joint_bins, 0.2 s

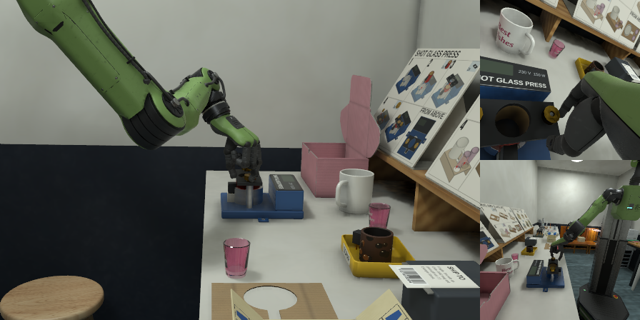R joints 9 37 95 -111 100, 408 -482 101, 2 0 -100, -31 -95 -1, 18, tips 15 24 124, 15 72 126, 7 44 74, -10 40 66. Torso joints 779. Base. Camera -749 -720 383, 96 20 -21, 21 -98 2

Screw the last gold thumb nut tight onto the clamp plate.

133 131 117 134 122 41 128 128 128 128 126 127 128 128 128 128 128 128 128 128 128 128
